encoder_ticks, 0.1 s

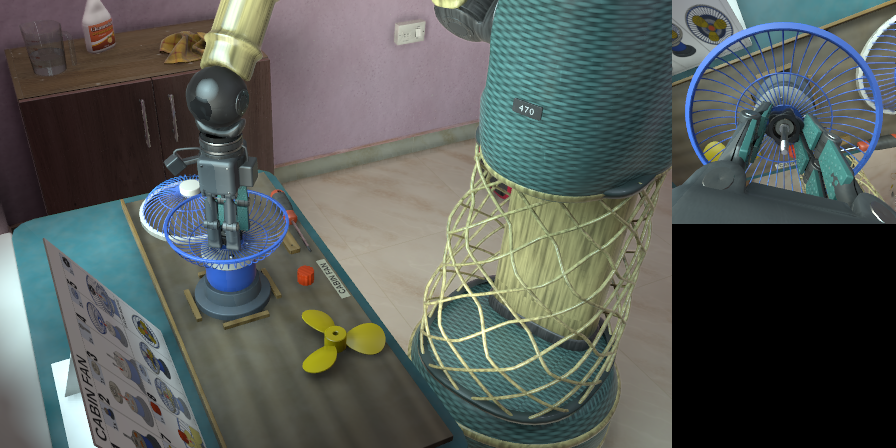R joints 140 10 12 98 -21 -45 77, 777 -196 153, 0 1 -100, -85 -53 0, 42. Torso joints 555. Camera 1384 551 864, -61 -53 -59, -66 75 2
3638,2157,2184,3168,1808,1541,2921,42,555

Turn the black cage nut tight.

3644,2085,2115,3162,1938,1551,3167,32,555
